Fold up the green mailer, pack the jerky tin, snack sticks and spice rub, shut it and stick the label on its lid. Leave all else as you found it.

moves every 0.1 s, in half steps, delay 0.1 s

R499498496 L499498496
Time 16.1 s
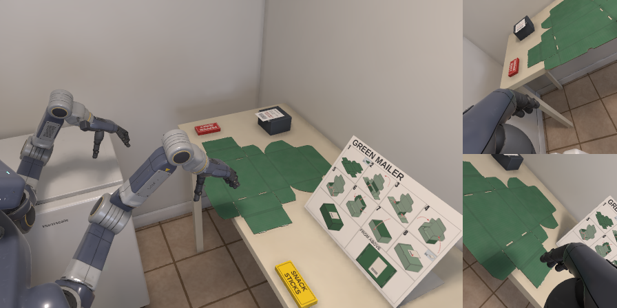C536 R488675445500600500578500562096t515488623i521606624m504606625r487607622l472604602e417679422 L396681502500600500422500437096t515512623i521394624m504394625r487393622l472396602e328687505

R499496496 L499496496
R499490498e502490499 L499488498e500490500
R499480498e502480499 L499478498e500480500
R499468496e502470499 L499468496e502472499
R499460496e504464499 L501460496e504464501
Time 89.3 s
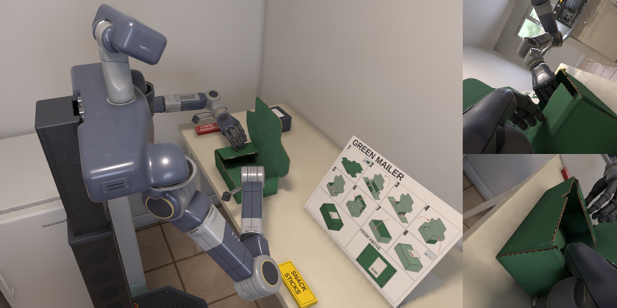C536 R525717485541590516464500593006t513537623i521557624m504557625r487557621l473560609e516687379 L506701535549579463487548587052t515487624i521420625m504420625r488419622l473418609e409670560

L502516487535486498500t501495500i500503500r500506500l500505500
L501520489535484498500t501491499i500504499m500501500
L500528492534484501500
Rt500509497i500499500 L500536494532484503500
L501544496528486502500i500502500e491480505
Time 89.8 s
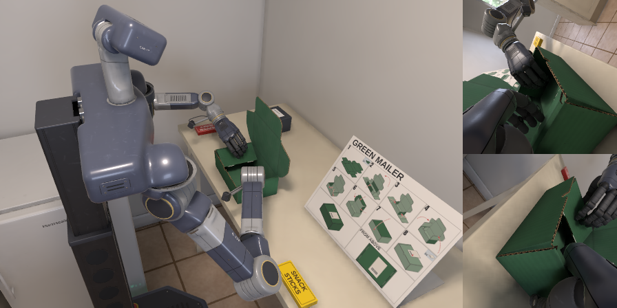C536 R525717485541590516464500593006t513537623i521557624m504557625r487557621l473560609e517687379 L506706534552586498474518595048t513485624i521422625m504422625r488425622l473423609e400665559

L502548499520490505500t502491499i500504500m500502499r500502500l500502500
L501532502t502490499i500505500
L499514502t502490499i500506500m500503500l500502500
L499506502498500501500t502488499i500505500m500503500r500502500l500502500
L498504501t503488498i500506499m500503500l500502500
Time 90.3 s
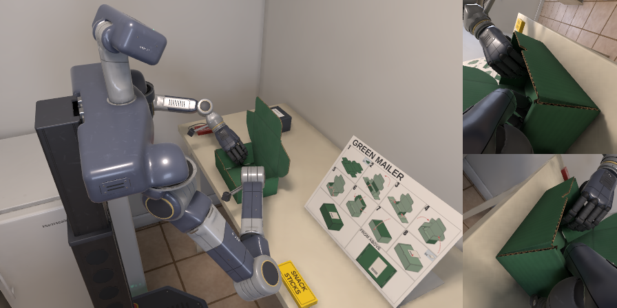C536 R525717485541590516464500593006t512537623i521557624m504557625r487558621l473560609e517687379 L506714535550586511468506594041t514481624i521426625m504424625r488427622l472425609e400662560

L498502501498502499500t503487498i500506499m500504500r500502500l500503500
L500502500t503486498i500508499r500502500
L500502500496502501500t503485498i500508499m500503500r500502500l500502500
L500502500496502501500t503484497i500508498m500503499r500502500l500502500
L499502498496502499500t503483496i500508498m500504499r500503500l500503500
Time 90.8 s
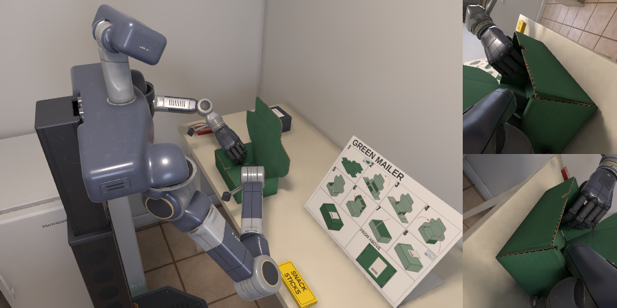C536 R525717485541590516464500593006t512537623i521557624m504557625r487557621l473560609e517687379 L506714536550586509469508595032t514476623i521430625m504429625r488430622l472428609e399663560

L499502498t503482496i500508498m500504499l500503500
L499502498496502499500t503482496i499508499
Lt503481496i499508499m500503500r500502500l500502500
L501502496496504501500t503481495i499508498m500503500r500502500l500502500
L501502496t503479494i500510498m500504500r500503500l500503500
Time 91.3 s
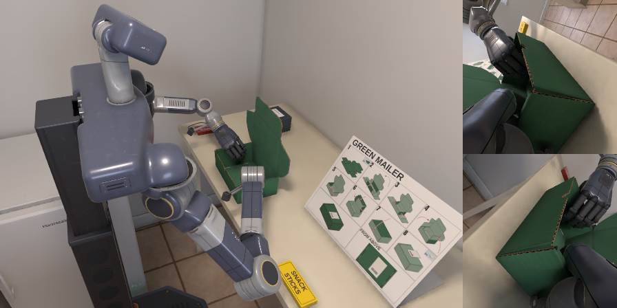C536 R525717485541590516464500593006t512536623i521557624m504557625r487557621l473560609e517687379 L506714537551586507469511595023t514472623i520434625m504434624r488434622l472432609e399665559

L501502496498502499500t504478493i500512497m500504499r500503500l500503500
L501502498498502499500t504477492i500513496
L501502498496502499500t504476492i500514496
L501504498t504476492m500504499
L499504498496504501500t504475491i499515495
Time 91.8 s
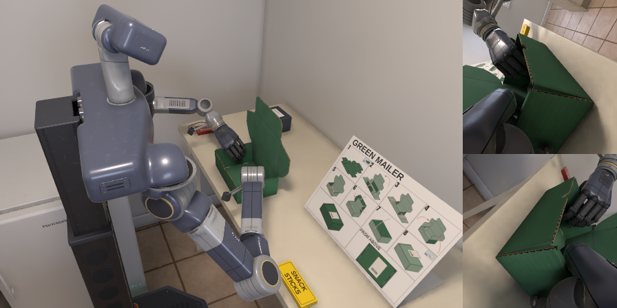C536 R525717485541590516464500593006t512536623i521557624m504557625r487557621l473560609e517687379 L506714538552585504471513595021t514470623i521434625m504436624r488437622l472435609e399666558

Lt504474490
L501504498498502499500t504474490i499516495m500505498
L500504500498502499500
L500504500496502499500t505473489i500517494m500506497
hold
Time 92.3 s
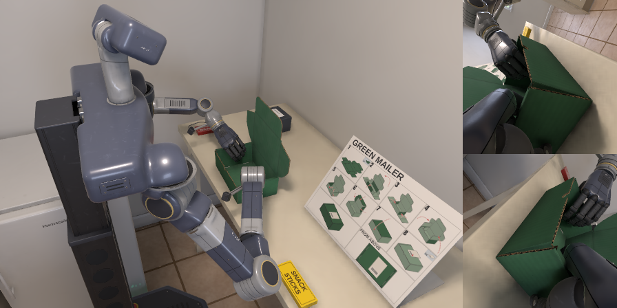C536 R525717485541590516464500593006t512536623i521557624m504557625r487557621l473560609e517687379 L506714538553585502473515595019t514469623i520434625m504435624r488437622l472435609e399667558

L500504500498502501500t505472488i500519493m500507497
L501504502498504501500
L501504502496502499500t505470487i499520493m501508497
hold
L500502500498502501500t505468486i499523492m501511497r500503500l500503500
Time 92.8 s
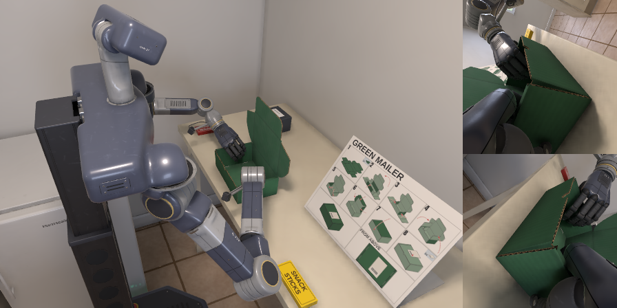C536 R525717485541590516464500593006t512536623i521557624m504557625r487557621l473560609e517687379 L506714539553585499474518595016t515467622i521435625m504436623r488437622l472435609e399668557

hold
Lt505468485m500510496r500503500
hold
Rt500511497i500501501 Lt504470486i498516494m500506499r500503500l500503500
R496504501501500498500 L500502492502500499500t504474488i498513495m500505499
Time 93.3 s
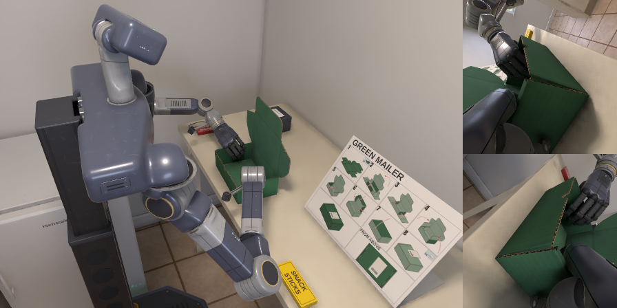C536 R525717485541590515464500593006t512536623i521557624m504557625r487557621l473560609e517687379 L506714539553585499474517595004t515461621i522443623m504442622r488440622l472438609e399668557

R496506501502502487500t501509497i500502501m500499499l500501500 L500506492512494492500t503481493i499509497m500504499e484498494
R498508501505502476500 L499512490521488488500t503487496i500505498m500502499r500504499e469498488
R501510502506502471500t501508498i500503501 L497516490527484486500t502491497i500503499m500501499l501502500
R502510501504504470500i500504501 L498520492527484486500t503494499i500501500r500503499
R504512501503506468500l500501500 L498524494527486486500t503495499m500499500r500502499
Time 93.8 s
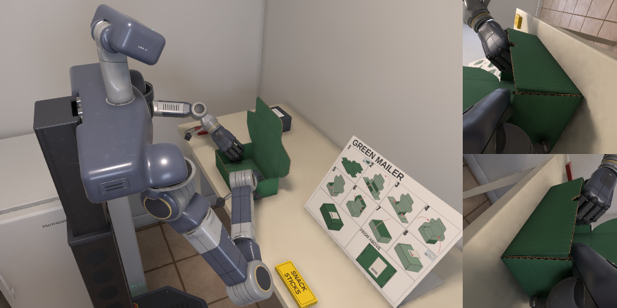C536 R525717485557580518467503594006t513535624i521557624m504557624r488557621l473561609e512690378 L506715539560578519465504594005t513463622i520443624m504442623r487442622l472441609e394667555

R502514501504504470500t500507498i500499500m500500501 L498524494525488487500m500498501
R502516501504500478500t501506498 L497522497518492491500t502495498i501500500
Ri500498500m500499500 Li500499500
Rl500501500 L500520500503502495500t502496499m500499501l500499500
hold
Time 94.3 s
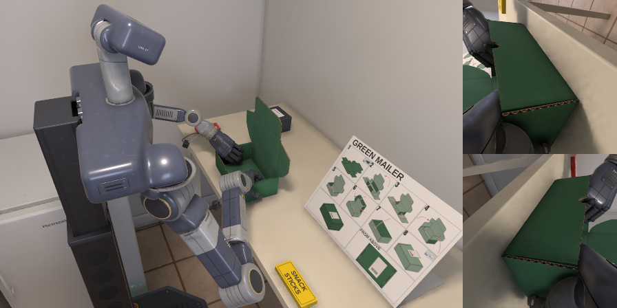C536 R526716485567573516471505595007t516535624i521558625m504557625r487557621l473562609e508694378 L506715538562571534458494590009t513465623i521443624m504440624r487443621l473441609e390666554

hold
R504514499503496495500t500505499 L499514502499504498500t502496499i500499500
R504510499502494501500t500501500 L499508502495506504500t502499500i500498501m500499500r500498500l500498500
R504504499504494505500t500499500i500501500m500501500r500501500 L501502502493506506500t502503500i500495501m500497500r500494500l500495500
R504498499504492507500t501498500i500503500m500503500r500503500l500502500 L501496504491506507500t502505501i500494502m500496501r500492500l500493500
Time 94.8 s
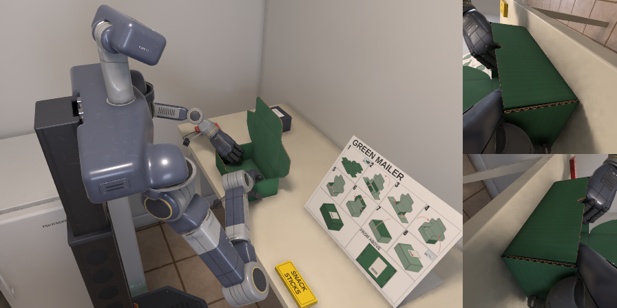C536 R526716485563576517469505595008t515534625i521558625m504557625r488557621l473562609e510693378 L505716538559575530460495592012t513466624i521441624m504439625r487443621l473440609e391665555

R506492498505492509500t501497499i500504500m500505500r500504500l500504500 L499492504490506507500i500495501r500493500l500494500e513492509
R503484497503494512500t501501499i500501500m500501500r500501500l500501500 L498484501490504509500t500506501i500495501m500496501r500494500l500494500e514486513
R497462497501496512500t500496500i500505500m500506500r500506500l500505500 L499462496490504509500e516472518
R496440499499498513500t500496500m500506500r500507500 L497440497493502510500i500497500m500497500r500497500
R495428497499500517500t500487501i500514501m500514501r500511500l500513500 L495430497491500513500t500510500i500490500m500490500r500490500l500490500
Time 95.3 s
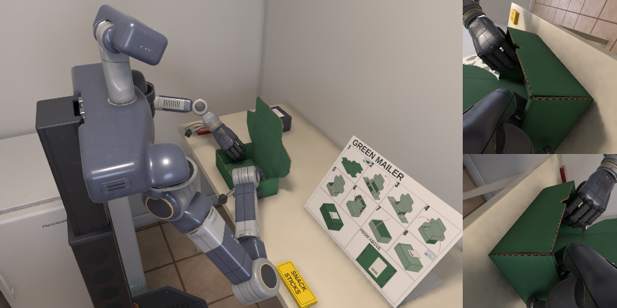C536 R526711485553582520464500593016t515531624i521562625m504562625r487562621l473567609e515688377 L505710538553582520464500593025t515473625i521433626m504433626r487433621l472431609e395661559

R494428493500500523500t500484501i500517501m500517501r500514501l500515500e539460512 L493430498486498516500t500513500i500487500m500486500r500487500l500488500
R491434490504500528500t500486500r500513500e528466504 L489434499479498521500l500489500
R490442488505502532500r500510500 L488440501475498522500r500494500l500494499
R492444488504504534500 L487444499473498522500
R492448488505502532500 L487450499474498520500l500499500e518472512
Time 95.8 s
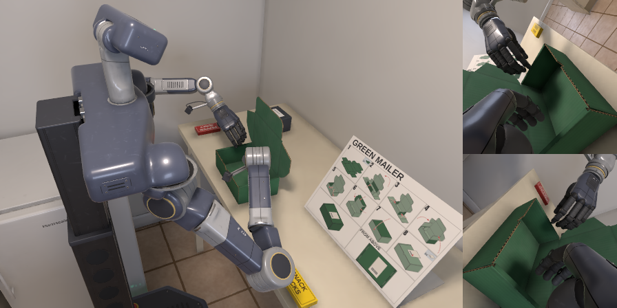C536 R524693484531593521467490594051t515514624i521580626m504580626r487580621l473582609e523679379 L502693538537593505462510592051t515486625i521420626m504419626r487420621l472418609e399650564

R494468493504500520500 L492468500485498513500
hold
hold
hold
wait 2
L497500497
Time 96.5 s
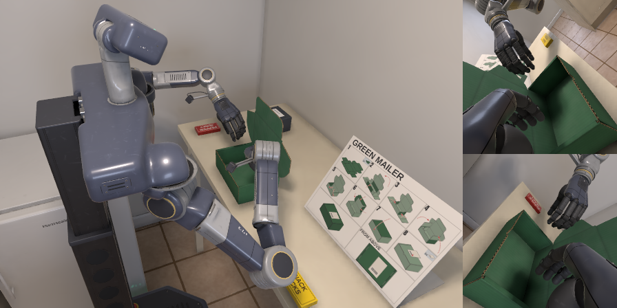C536 R522688483520595523468484594052t515513624i521580626m504581626r487581621l473583609e525678379 L501687538530595497460516590052t515487625i521420626m504419626r487419621l472417609e402646565

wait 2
L499500498
hold
R499498490501502502500t500496500i500504500m500503500r500504500l500504500 L495500505t500504500i500496500m500497500r500496500l500496500
R506490448502512506500t500490500i500510500m500510500r500510500l500507500 L479506543502502501500t500512500i500487500m500488500r500488500l501492499
R515484406503520512500 L462510584507502502500t500513500m500488500r500487500l501491499e481502493
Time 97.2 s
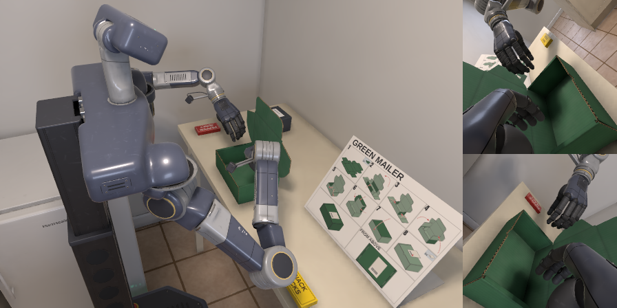C536 R523688482520595523469484594053t515513624i521581626m504581626r487581621l473583609e524678379 L500688539530595497460516590053t515487625i521420626m504419626r487419621l472416609e401646565

R517480385504524513500 L452512601507502504500i500491499r500491500e479494493
R516480383504526513500 L450512602507502504500l500496498e489490497
R517482385502526514500l500501500 L451514604508504506500l499497499e496494499
R519482384502524516500 L452516607510504505500e505494503
R519482384502524516500l500502500 L454516607510502505500e510490505
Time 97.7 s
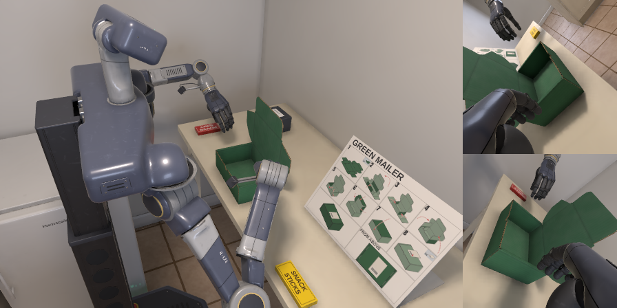C536 R527683454514596523493478597072t515504624i521590626m504590626r487590621l473590609e506684358 L488691565527596502462509592078t515500625i521407625m504407626r487406621l473408608e397646564

R519482384502524514500l500502499 L453514605508502506500e519486509
R519482384502524514500 L453514605508502506500e526490509
R517482391502522514500 L455514598509502504500e531490512
R509490431501514510500 L471508560507502502500
R503496474l499503499
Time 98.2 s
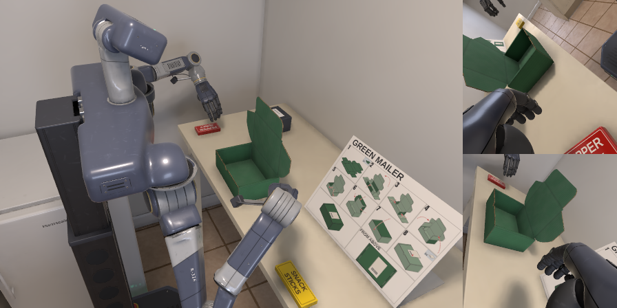C536 R532678424506597524518475595072t515503624i521590626m504590626r487591621l474589609e486686347 L475696594524597508464502593079t515500625i521407625m504407626r487406621l472405607e402643566

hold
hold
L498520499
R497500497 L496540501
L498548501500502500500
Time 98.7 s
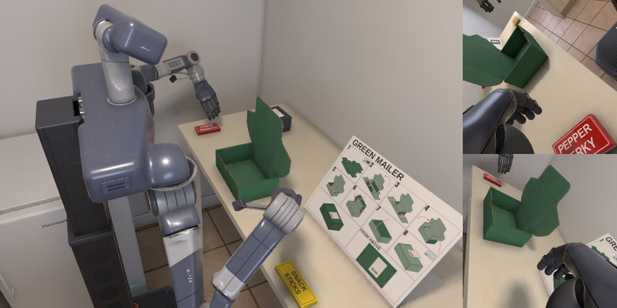C536 R532677421505597524520476595072t515503624i521590626m504590626r487591621l473591609e486686346 L474698597523597509464500593079t515500625i521407625m504407626r487406621l472405607e403644566

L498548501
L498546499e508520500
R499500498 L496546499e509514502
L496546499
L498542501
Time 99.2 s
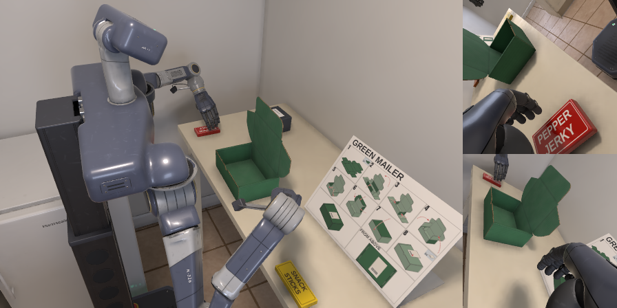C536 R532677421505597524520476595072t515503624i521590626m504590626r487591621l473591609e485686346 L474711597523597509465500594079t515500625i521407625m504407626r487406621l472405607e405650566

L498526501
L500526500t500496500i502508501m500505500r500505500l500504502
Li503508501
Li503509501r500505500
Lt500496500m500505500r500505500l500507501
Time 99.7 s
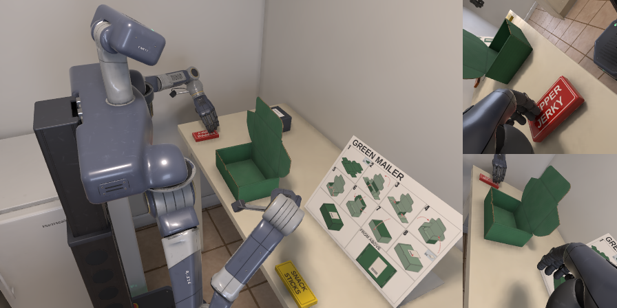C536 R532678420505597524520476595072t515503624i521590626m504590626r487591621l473591609e485686346 L473714597525597506465503594074t515498625i518407624m504410626r487410621l472408608e406652566

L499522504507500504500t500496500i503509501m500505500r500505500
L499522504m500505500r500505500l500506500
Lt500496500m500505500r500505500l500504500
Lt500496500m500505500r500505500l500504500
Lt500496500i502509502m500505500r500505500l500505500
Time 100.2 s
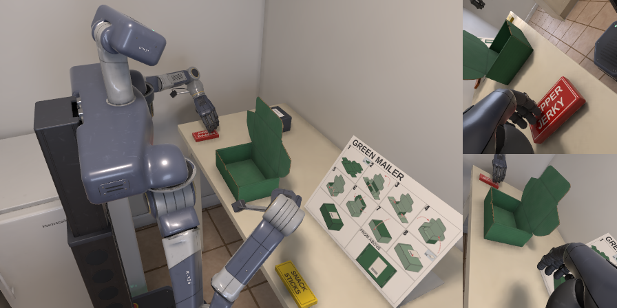C536 R532678420505597524520476595072t515503624i521590626m504590626r487591621l473591609e486686346 L474714597525597505466504594065t515493625i519409624m504417626r487417621l472417609e407652566

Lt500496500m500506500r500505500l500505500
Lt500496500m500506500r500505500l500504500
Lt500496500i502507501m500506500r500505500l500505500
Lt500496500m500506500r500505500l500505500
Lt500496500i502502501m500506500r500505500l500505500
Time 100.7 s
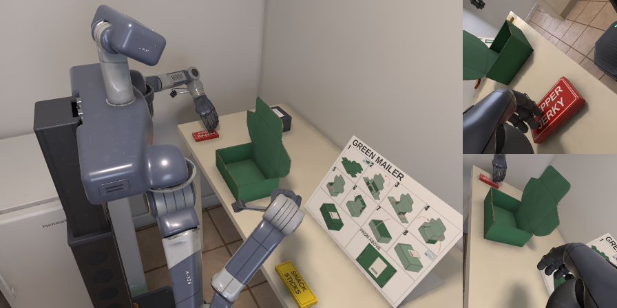C536 R532678420505597524520476595072t515503624i521590626m504590626r487591621l473591609e486686346 L474714597525597505466504594055t515487625i519409625m504426626r487425621l472424609e407652566

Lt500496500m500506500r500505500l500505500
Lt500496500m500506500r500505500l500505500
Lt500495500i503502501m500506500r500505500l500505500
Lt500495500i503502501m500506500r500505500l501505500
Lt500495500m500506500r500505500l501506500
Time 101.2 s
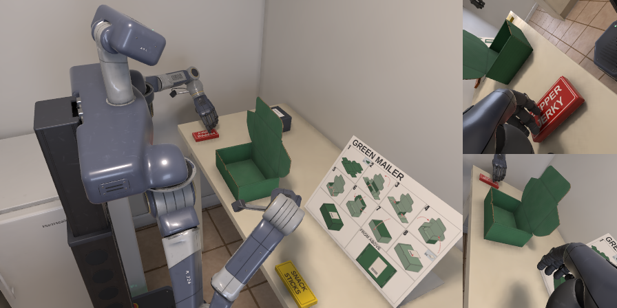C536 R532677420505597524520476595072t515503624i521590626m504590626r487591621l473591609e486686346 L473714597525597505465504594045t515481625i518407625m504435626r487432621l472432609e406652566

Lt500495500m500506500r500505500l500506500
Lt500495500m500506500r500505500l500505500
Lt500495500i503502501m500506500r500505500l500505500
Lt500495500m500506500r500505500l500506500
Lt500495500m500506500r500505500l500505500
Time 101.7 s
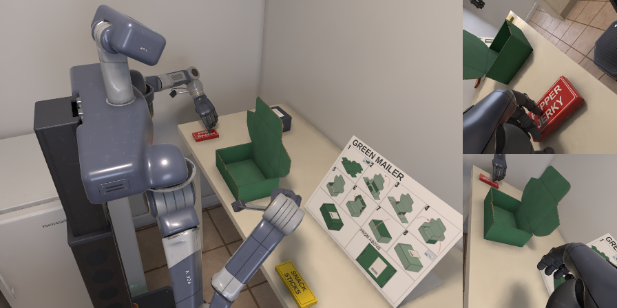C536 R532677420505597524520476595072t515503624i521590626m504590626r487591621l473591609e486686346 L473714597525597505465504594034t515474625i518406625m504444626r487440622l472440609e407652566

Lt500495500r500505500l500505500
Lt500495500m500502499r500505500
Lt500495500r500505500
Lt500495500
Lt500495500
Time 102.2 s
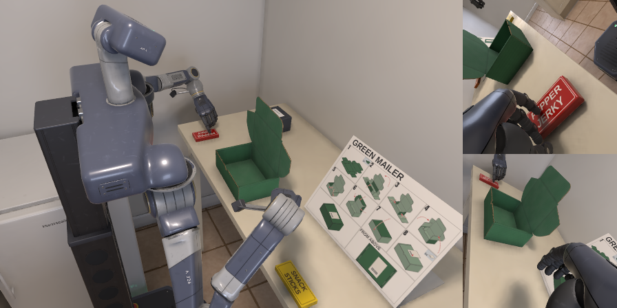C536 R532677420505597524520476595072t515503624i521590626m504590626r487591621l473591609e486686346 L473714597525597506465504594024t515467625i518406625m504450625r487447622l472447609e407652566

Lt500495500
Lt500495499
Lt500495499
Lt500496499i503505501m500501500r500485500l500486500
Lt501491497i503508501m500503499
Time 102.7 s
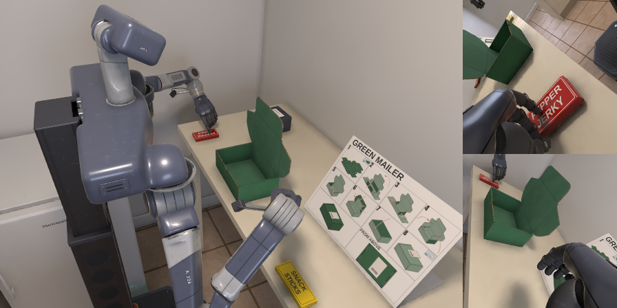C536 R532677420505597524520476595072t515503624i521590626m504590626r487591621l473591609e486686346 L473714597525597506465503594017t515459624i518406625m504450625r487449622l472447609e407652566

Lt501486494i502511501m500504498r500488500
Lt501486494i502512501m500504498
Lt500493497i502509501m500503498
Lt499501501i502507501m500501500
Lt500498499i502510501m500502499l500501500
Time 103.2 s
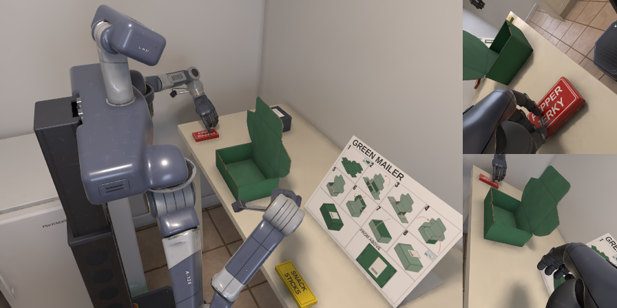C536 R532677420505597524520476595072t515503624i521590626m504590626r487591621l473591609e486686346 L474714597525597505466504594000t517446619i518409625m504452624r487435622l472433609e407652566

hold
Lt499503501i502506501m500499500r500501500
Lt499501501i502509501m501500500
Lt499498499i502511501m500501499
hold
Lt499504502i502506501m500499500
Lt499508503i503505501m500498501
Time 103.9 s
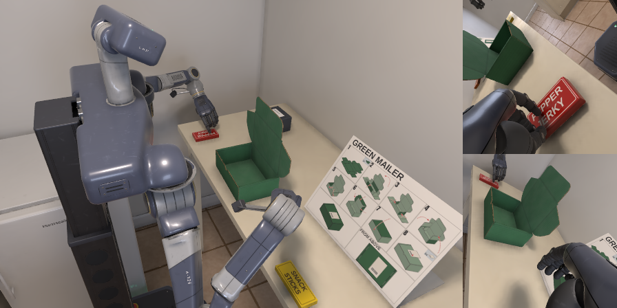C536 R532677420505597524520476595072t515503624i521590626m504590626r487591621l473591609e486686346 L474714597525597505466504594000t517445619i518409625m504454623r487436622l472434609e407652566

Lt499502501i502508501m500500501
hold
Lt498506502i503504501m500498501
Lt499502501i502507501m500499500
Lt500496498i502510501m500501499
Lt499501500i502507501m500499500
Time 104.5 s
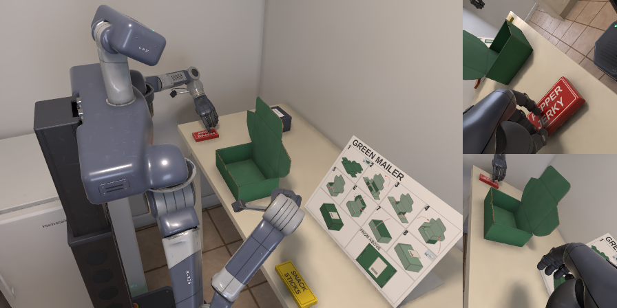C536 R532677420505597524520476595072t515503624i521590626m504590626r487591621l473591609e486686346 L473714597525597505466504594005t517450621i518408624m504453624r487436622l472434609e406652566

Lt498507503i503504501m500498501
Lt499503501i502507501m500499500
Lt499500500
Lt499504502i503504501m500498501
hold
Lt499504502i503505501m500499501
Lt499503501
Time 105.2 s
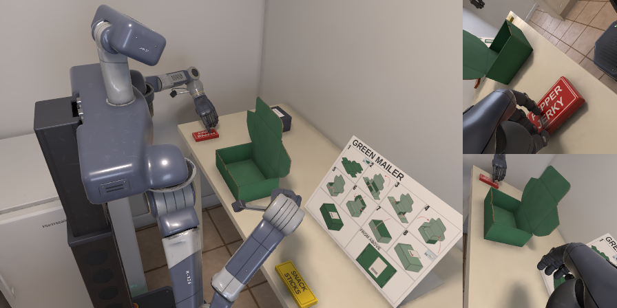C536 R532677420505597524520476595072t515503624i521590626m504590626r487591621l473591609e486686346 L473714597525597505465503594008t517452623i518407624m504451624r487436622l472434609e407652566

Ll500501500
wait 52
L498490499
L497458488i502505501m500498500
L494446473505498503500t498513503i501501501m500489503r500493501l500493501e459468493
L487454456t498532504i500497501m499470504r500482501l499482501
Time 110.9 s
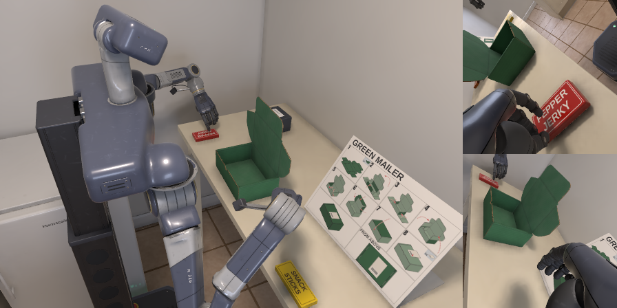C536 R533678421505597524520476595072t515503624i521590626m504590626r487591621l473591609e486686346 L474709596523597508465501594006t517453623i521412625m504451624r487436622l472434609e404651565

L487464446502496499500t499537503i500495500m499460502r500476501l499474498
L489468447t500536499m500471499l499479497
L493482469t500522498m501485498r500486499l501488497
Lm501492498l501495498
L499500498r500495499
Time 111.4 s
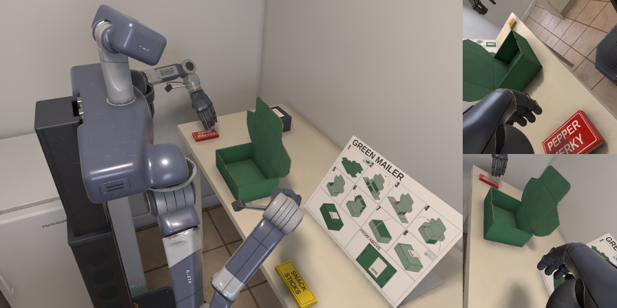C536 R532677420505597524520476595072t515503624i521590626m504590626r487591621l473591609e486686346 L471701585523597509463500593073t515498625i521407625m504411626r487409623l471406608e393647562

L499500498
L499502498
L499518498l500497499
L501538498e506514500
L501546498
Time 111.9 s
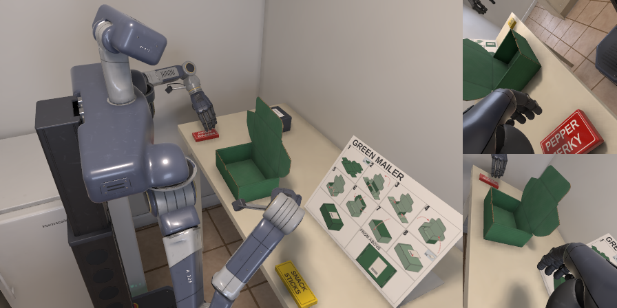C536 R532677421505597524520476595072t515503624i521590626m504590626r487591621l473591609e486686346 L471704585523597509463500593078t515500625i521407625m504407625r487406622l473407608e393648562

L501546498
L501546498500502500500
L501542498
L501526498
hold
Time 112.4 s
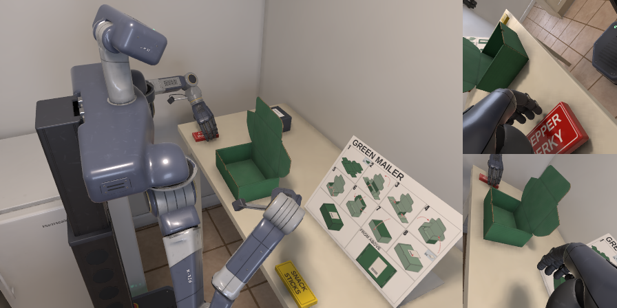C536 R532677421505597524520476595072t515503624i521590626m504590626r487591621l473591609e486686346 L472717585523597508464500593078t515500625i521407625m504407625r487406622l472405607e395654561

hold
Lt500497500i500504500m500504500r500504500l500504501
Lt500496500i500505500m500505500l500504502
Li500505500m500505500r500504500
Lt500496500i500505500m500505500r500505500l500508501
Lt500496500i500505500m500505500l500507501
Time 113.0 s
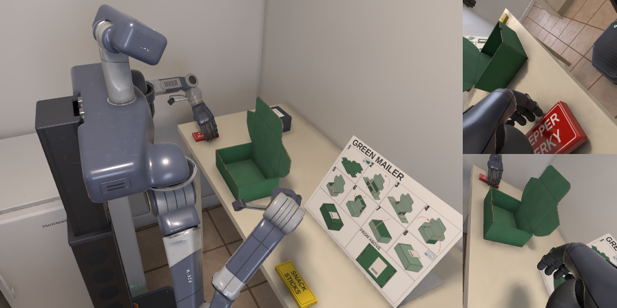C536 R532677421505597524520476595072t515503624i521590626m504590626r487591621l473591609e486686346 L472717585523597508464500593070t515497625i521412625m504412625r487410622l472409609e395655561

Lt500496500i500505500m500505500r500505500
Lt500496500i500505500m500505500r500505500l500504500
Lt500496500i500505500m500505500r500505500
Lt500496500i500505500m500505500r500505500l500504500
Lt500496500i500505500m500505500r500505500l500503500
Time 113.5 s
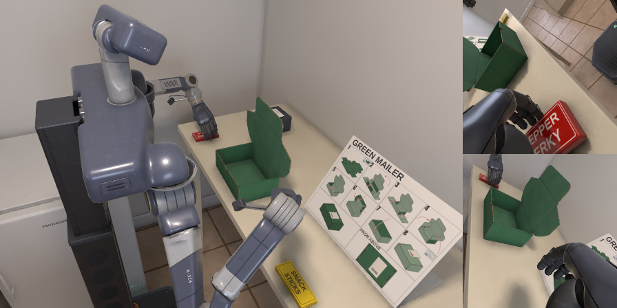C536 R532677421505597524520476595072t515503624i521590626m504590626r487591621l473591609e486686346 L472717585523597509464500593057t515491625i521420625m504419625r487418622l473419610e395655561

Lt500501500i501500500m500502500r500505500l500504500
Lt500494500i500503500r500506500
L498500499t500486499i500505499m500502499r500504500
Lt501480498i499509499m500503499
Lm500504499r500503499
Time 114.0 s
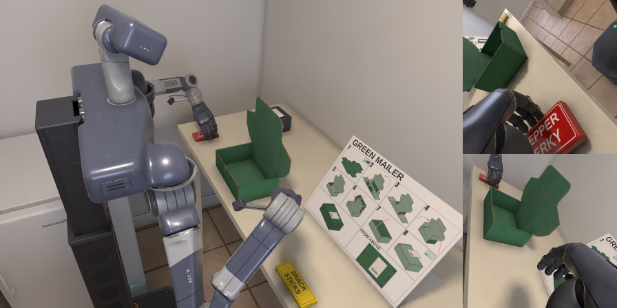C536 R532677421505597524520476595072t515503624i521590626m504590626r487591621l473591609e486686346 L472717585523597509464500593054t515490625i521421625m504421625r487424622l473423609e395655561

Lt501481498i500510499m500506499l500502500
Li500511499
hold
Lm500506499
L499494498
L499466498e495476504
L498434499e491460507
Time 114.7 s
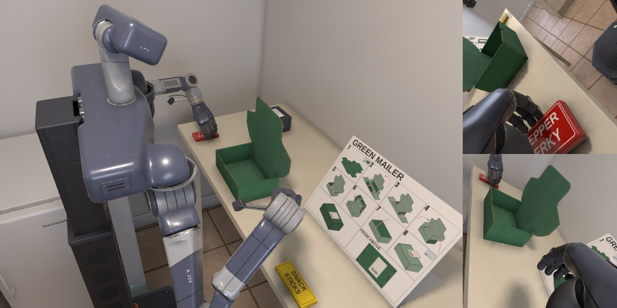C536 R532678421505597524520476595072t515503624i521590626m504590626r487591621l473591609e486686346 L472716585523597508464500593053t515489624i521421626m504421625r487425621l472425610e395655561

L497418497e491460505
L499416496e493460504
L504418493502498499500
L513422486506494498500
L538432458516484498500e479460493
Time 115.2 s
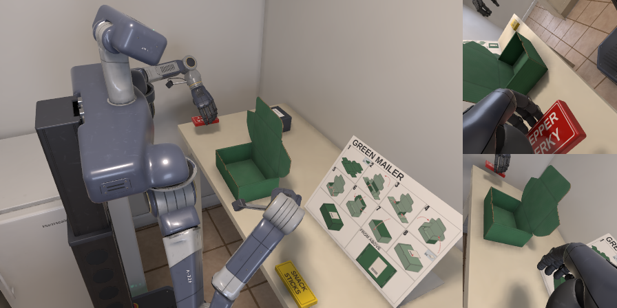C536 R532677421505597524520476595072t515503624i521590626m504590626r487591621l473591609e486686346 L473695584523597510463499593053t515489624i521421626m504421626r487426621l472425610e393644562

L559444431524470497500
L566456410528462496500
L561464399526458495500e492442494
L551474396521458494500e506426498
L540482399515458494500e521414500
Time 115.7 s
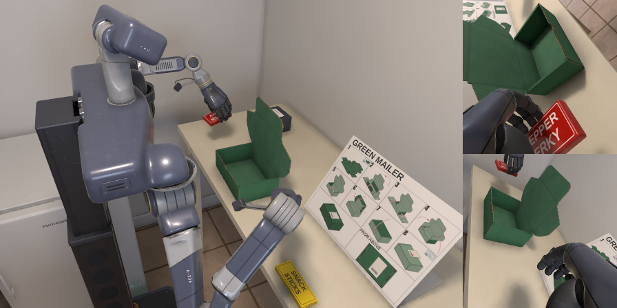C536 R532677421505597524520476595072t515503624i521590626m504590626r487591621l473591609e486686346 L488682564517591538436481575053t515489624i521421626m504421626r487426621l472425610e389631560

L532486401510460493500e540434507
L528492402504460493500e556472519
L528496402500458492500e582510533
L529502404497454490500t499481498r501500501e611528539
L533506405493452490500
